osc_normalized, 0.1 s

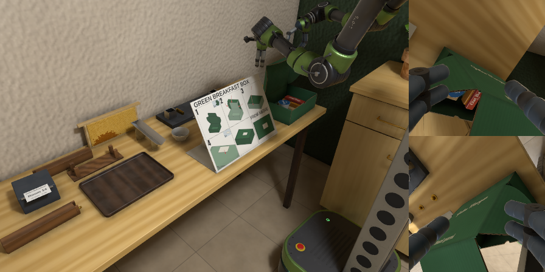R 668 -304 292, 8 46 -88, -48 -76 -44, 56, tips 0 -37 145, 12 36 147, -12 36 146. L 625 20 303, 25 -30 -92, 52 -76 39, 57, tips 0 37 145, 12 -36 146, -12 -36 146. Base. Camera -236 1117 794, 63 -54 -56, -65 -76 0

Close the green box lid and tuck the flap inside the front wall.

[0.000, 0.000, 0.000, 0.000, 0.000, 0.000, 0.10, 0.000, 0.000, 0.000, 0.000, 0.000, 0.000, 0.000, 0.000, 0.000, 0.013, 0.012, -0.009, -0.031, 0.019, 0.011, 0.10, 0.000, 0.000, 0.000, 0.000, 0.000, 0.000, 0.000, 0.000, 0.000, 0.000, 0.000, 0.000]
